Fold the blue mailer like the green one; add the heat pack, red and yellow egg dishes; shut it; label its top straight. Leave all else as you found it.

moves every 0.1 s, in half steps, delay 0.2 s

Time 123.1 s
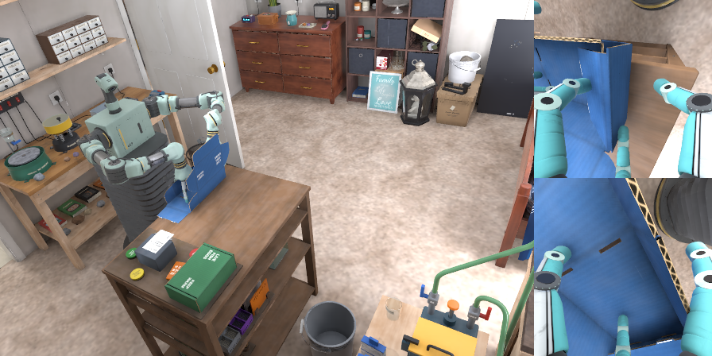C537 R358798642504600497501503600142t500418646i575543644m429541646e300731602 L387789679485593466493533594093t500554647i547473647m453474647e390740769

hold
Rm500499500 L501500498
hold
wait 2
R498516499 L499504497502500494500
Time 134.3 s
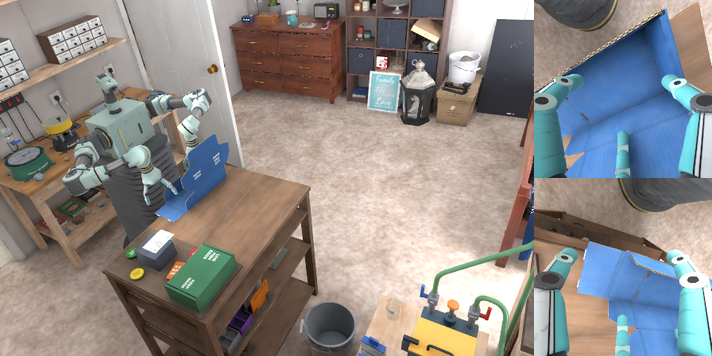C537 R332778618507599513568486572136t500425649i562538650m429540646e263727584 L375778658501600503555497584115t500565647i557468647m443467646e380716727

hold
hold
R499496504500502500500
hold
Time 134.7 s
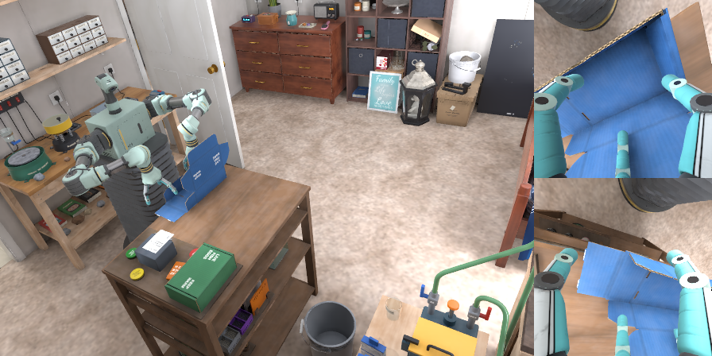C537 R332778618507599513568486572136t500425649i562538650m429540646e263727584 L375778658501600503555497584115t500565647i557468647m443467646e380716727

hold
R499506504t500503498i502499497m509496501 L499510504497502501500
R499516504t500506498i498497497m513494501 L496528505495504502500
R499528504t500507498i498497497 L498558506495504502500
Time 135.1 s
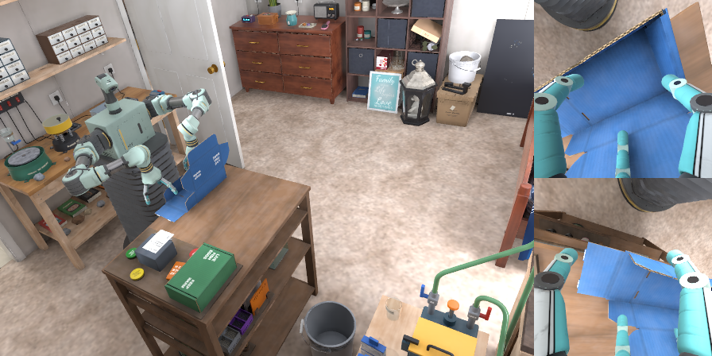C537 R332778618507599513568486572134t500426649i562537650m431539646e263727584 L375778658501600502555497583115t500565647i557468647m443467646e380716727

R499532504t500508499i495496498m510495500 L499580504
R496536505500502500500t500507499i492495499m510494500 L502582505
R496536505t500506500i491495500m510494500 L502568507
R496536505t500505500i491495500m504498500 L502548507
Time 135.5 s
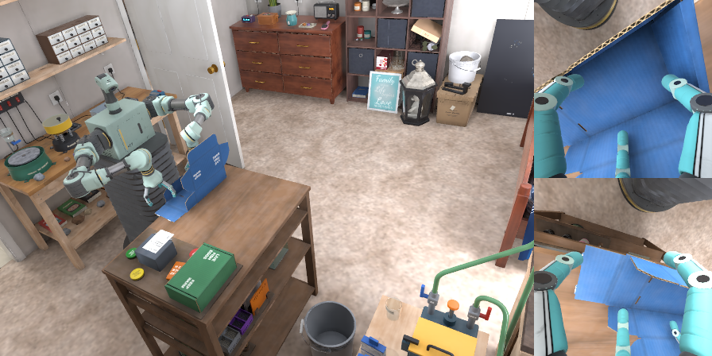C537 R331784619507599513569486571112t500436647i556532647m445532647e263730584 L375792658500600501557500582115t500565647i557468647m443467646e382726728

R499534502500504500500t500506500i496498500m504498500 L500532506
R512524490499514502500t500507500i496498500m503498500 L500518506
R529514474499532504500t500501500i493496500m509495500 L500516506
R542502473498560510500i498499500m501499500
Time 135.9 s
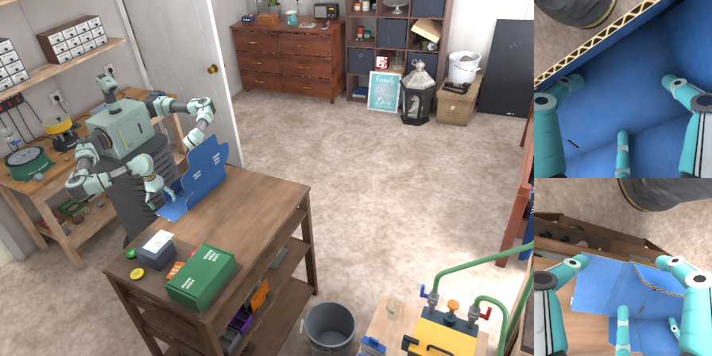C537 R332791618507599513571486569097t500443647i549528647m452528647e263734584 L375798658500600500557500583115t500565647i557467646m443467646e383730728

R547498483500582513500t500502500
R553494507498574512500t500508499i490495499m508495499
R558494528495546507500t500503500i500502500m499501500 Li500500501m500501501
R558492545494510504500i501503500m498501500
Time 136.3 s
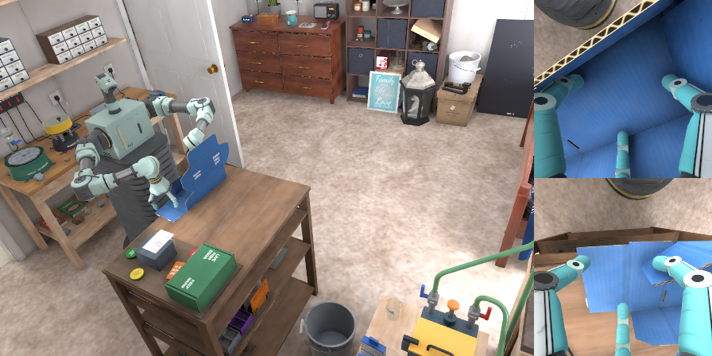C537 R340791615505599509594492532090t500446647i546524647m455526647e271735586 L375798658500600500557500583115t500565647i557467646m443467646e383730728

R553494552492484504500i506506500
R547494558490462503500t500499500i505505500
R542494560490450503500i504504500
R529494555492450504500 Lt500501500
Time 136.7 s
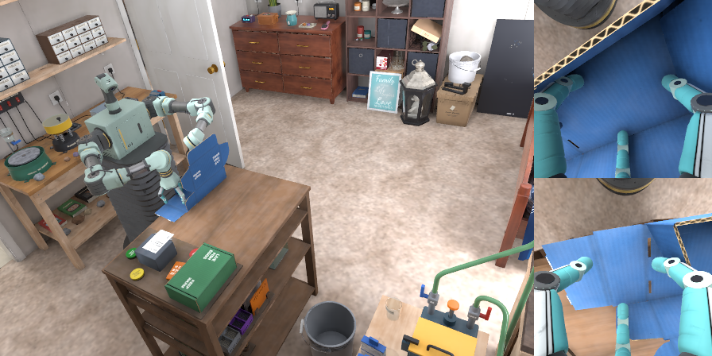C537 R350791623502600505593496536091t500446647i546527647m454527647e285733592 L375798658500600500557500582115t500565647i557467646m443467647e383730728

R518496545495458502500
R507496526497474501500i502501499
hold
hold
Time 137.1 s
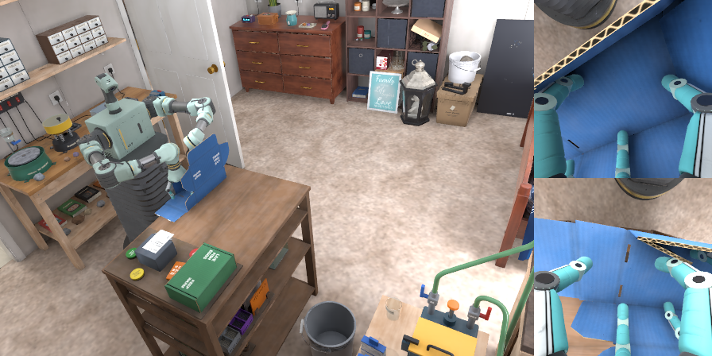C537 R354790631500600501581500559093t500446647i548529647m453527647e292731596 L375798658500600500557500582115t500565647i557467646m443467647e383730728

R499498502i501500500
hold
Ri501499500
hold
Ri500499500 Lm500502501
Ri500498500
hold
Ri500498500 Li500500501
R497498497500504500500i500499500
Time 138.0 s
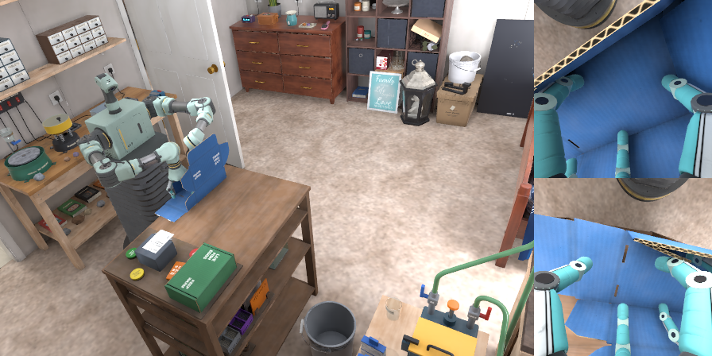C537 R354790632500600501579500561093t500446647i548527646m453527647e293730597 L375797658500600500557500582115t500565647i557467647m443467647e383730728

R488500470503528499500 Lm500502500
R475502442506554496500 L500518504501500498500
R454504423510562495500i499499500
R438502424510554495500
R437502439508534496500i499500500
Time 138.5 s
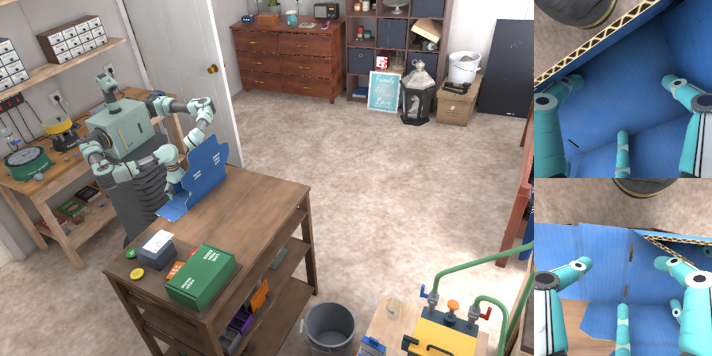C537 R352790627501600503588498547092t500446647i548527646m453527647e289732594 L375797659500600500557501582115t500565647i557467647m443467647e383730728

R448500455505514498500
R468500476
Lt500501500
hold
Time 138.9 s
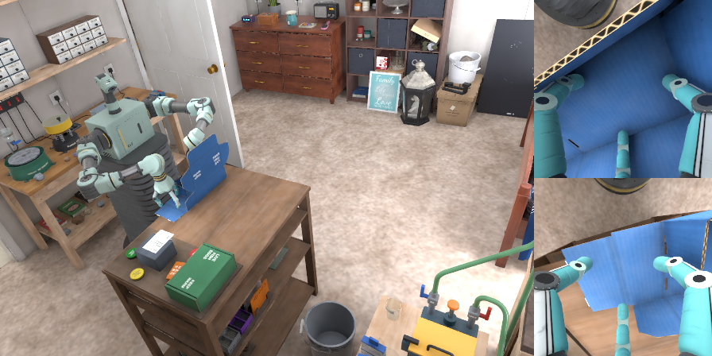C537 R340791614505600508597493523092t500446647i547527646m453527647e271736586 L375797658499600500557501582115t500566647i557468647m443468647e383730728

Lm501501500
hold
hold
hold
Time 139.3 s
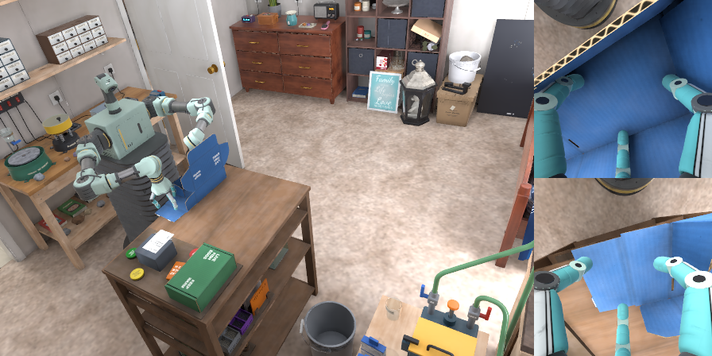C537 R340791613505600508597493523092t500446647i547527646m453527647e270736586 L375798658499600500557500582115t500566647i557468647m443468646e383730728

R504498501 Lm501500500
Li499499500
Lt500501500
Lt500501500
L500516506t500501500
Li499499501
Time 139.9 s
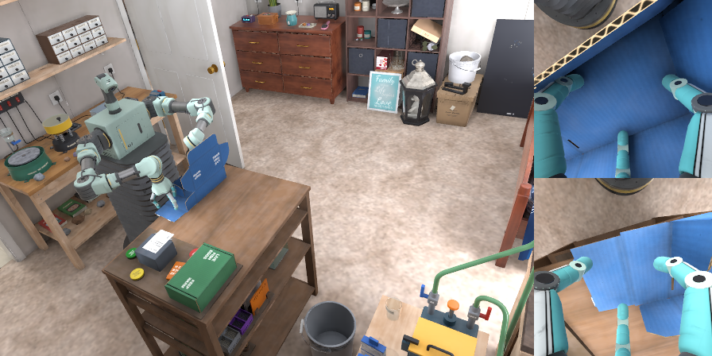C537 R340791613505600508597493523092t500446647i547527646m453527647e271736586 L375798658500600500557500582115t500565646i557467646m443467646e383730728

R499498497501490498500
R500498487502470494500 Lm501501501
R501498475503448491500 Lt500501500
R503498463503426486500
R505498457502414482500
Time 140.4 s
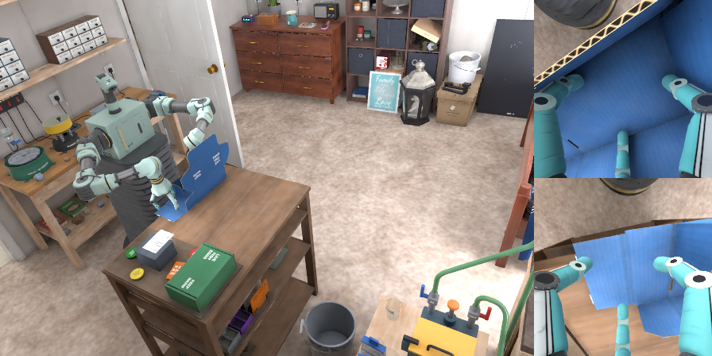C537 R340791611506599510593491535092t500446647i547527646m453527647e270736586 L376798658500600500557500582115t500565646i557467646m443467646e383730728

R506498455501408479500
R508498456501412479500
R510500455499416478500
R527502457498434482500
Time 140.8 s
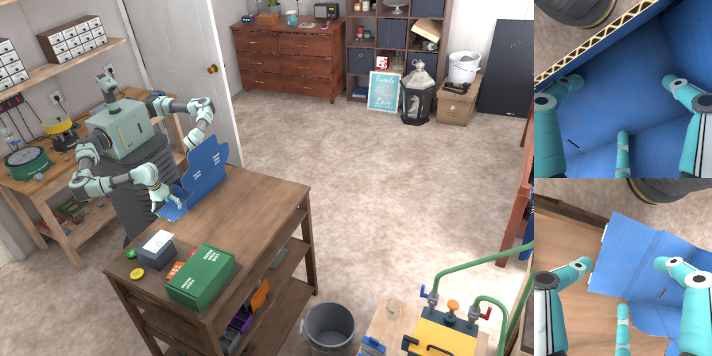C537 R341791602511598517554480582092t500446647i547527646m453527647e265735584 L375798658500600500557500582115t500565646i557467646m443467647e383730728

R553504460498458489500
R568504484500482496500
R561502518
R530500545498498499500 Li499499502
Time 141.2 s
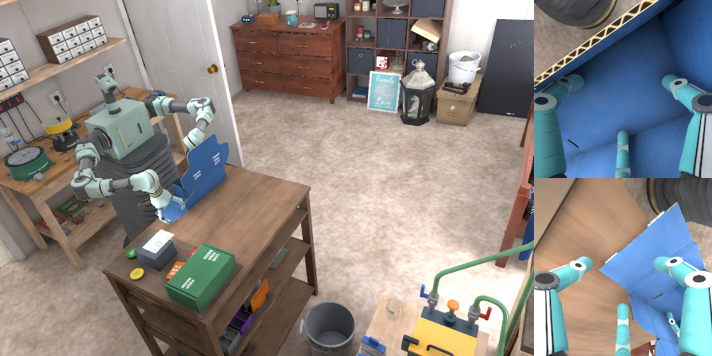C537 R350792595513597521524476594092t500446647i547527646m453527647e272735586 L375798658500600500557500582115t500565646i557467646m443467647e383730728

R491498552494496498500 Lt500501501
R465496553491490497500
R457494554486484497500
R466494562484478498500
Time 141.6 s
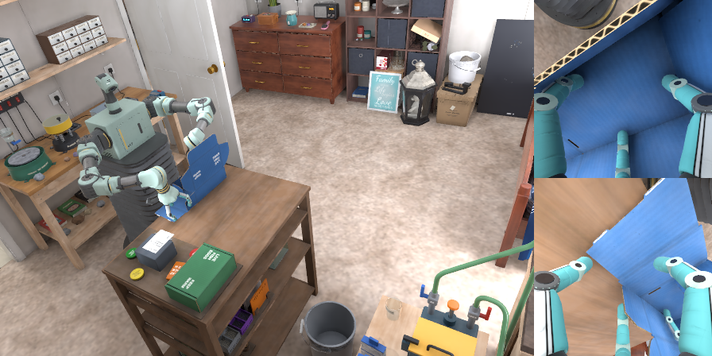C537 R352792602513597519522478595092t500446647i547527646m453527647e275735587 L376797659499600500557501582115t500565647i557467647m443467647e383730728

R483494570483474500500e517480506 Li499499500
R505494572483474500500m501502500 Lt500499500i500499500m502501501
R526494567484476498500m501503500 Lt500496500i496502500m506503501
R543498558484480496500 Lt500495500i494503501m507504501
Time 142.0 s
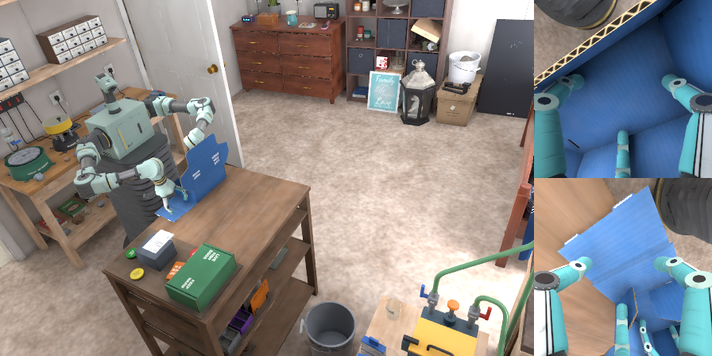C537 R346792613512599511508488599092t500446647i547527646m452525647e271733586 L375797658499600500557500582115t500565647i557467647m443468647e383730728

R556496544484484496500 Li495503501
R562498529485486499500 Lt500496500i496503501m505503500
R558498515487488500500 Lt500497500m503502500
R545498506491492501500 Lt500498500i497502500
